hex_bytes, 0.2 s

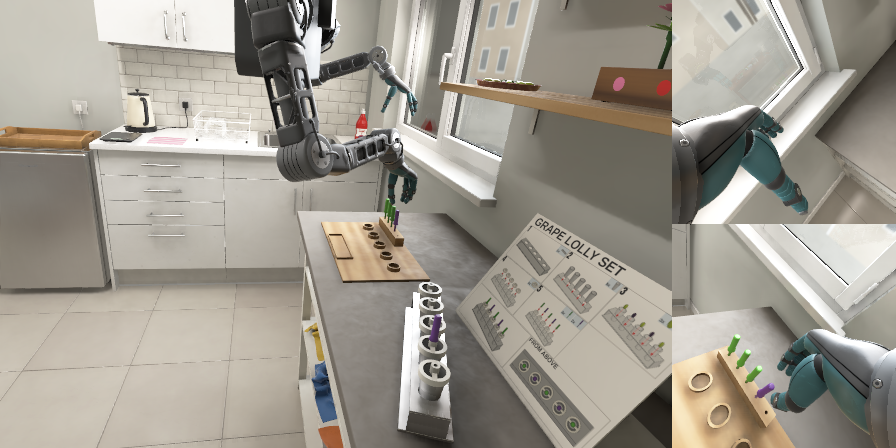R 237 402 1257, 1 100 -1, 82 0 58, 36, tips 15 22 124, 24 72 126, 6 72 125, -10 40 66. L 262 169 1674, 0 100 0, -99 0 16, 96, tips 15 12 123, 21 -106 124, 4 -106 125, -13 -107 122. Base. Camera 553, 3 37 93, 100 -8 0

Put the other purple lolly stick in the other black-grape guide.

8178118358077FA7E69FE800800800800800800800800800800800800800800800800800800000800800800800800800800800800800800800800800800
